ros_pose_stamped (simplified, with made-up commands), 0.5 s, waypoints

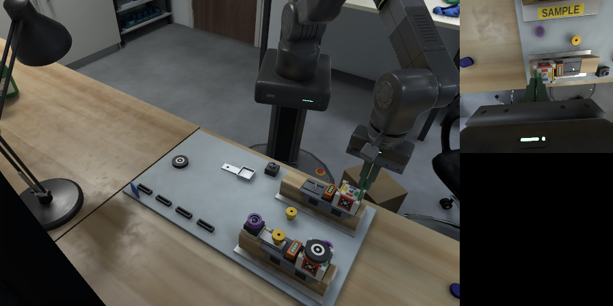R 633 186 905, 0 0 -100, -38 -93 0, 3. Base. Camera 1187 1 1425, -74 -15 -66, -22 98 2
pose: {position: {x: 0.6329, y: 0.1860, z: 0.9052}, orientation: {x: 0.982, y: -0.191, z: -0.002, w: 0.001}}
gripper: {position: 0.0030}
base: {forward: 0.0000, left: 0.0000, turn_left: 0.000}

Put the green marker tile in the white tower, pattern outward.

pose: {position: {x: 0.6322, y: 0.1857, z: 0.8992}, orientation: {x: 0.982, y: -0.191, z: -0.002, w: 0.001}}
gripper: {position: 0.0048}
